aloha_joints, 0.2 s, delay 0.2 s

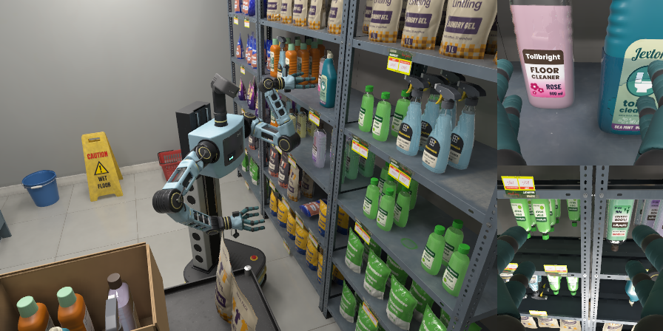R joints 43 82 -117 127 -110 -56 59, 329 -174 812, 77 64 0, -64 77 0, 89, tips 18 -53 131, 19 52 131, -19 53 131, -19 -53 131. L joints 74 -11 -6 136 119 108 -114, 364 348 1333, 71 70 1, 70 -71 1, 112, tips 19 66 131, 19 -65 131, -19 -65 131, -19 65 132. Torso joints 612. Camera 918 -1348 1772, -42 78 -46, 89 46 -4
[1.297, -0.190, -0.109, 2.376, 2.070, 1.882, -1.996, 1.00, 0.019, 0.066, 0.131, 0.019, -0.065, 0.131, -0.019, -0.065, 0.131, -0.019, 0.065, 0.132, 0.753, 1.429, -2.047, 2.209, -1.919, -0.976, 1.028, 0.80, 0.018, -0.053, 0.131, 0.019, 0.052, 0.131, -0.019, 0.053, 0.131, -0.019, -0.053, 0.131, 0.612]

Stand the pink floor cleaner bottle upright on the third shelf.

[1.397, -0.146, 0.145, 2.412, 2.198, 1.856, -2.201, 1.00, 0.019, 0.066, 0.131, 0.019, -0.066, 0.131, -0.019, -0.066, 0.131, -0.019, 0.066, 0.132, 0.753, 1.428, -2.048, 2.206, -1.919, -0.978, 1.030, 0.80, 0.018, -0.052, 0.131, 0.019, 0.053, 0.131, -0.019, 0.052, 0.131, -0.019, -0.053, 0.131, 0.612]
